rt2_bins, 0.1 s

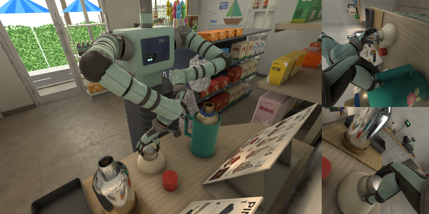R 371 -287 77, 0 0 -100, -37 -93 0, 51, tips 12 7 105, 15 71 105, 3 71 106. L 377 -74 159, 69 15 -71, -22 98 0, 12, tips 12 -26 104, 18 -50 106, 3 -50 105. Base. Camera 746 -506 559, -68 52 -53, 63 78 -4

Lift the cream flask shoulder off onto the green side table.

0 128 129 138 128 128 140 47 128 128 128 128 128 128 128 128 128 128 128 128 128 128 128 255 128 129 129 128 128 127 128 128 128 128 128 128
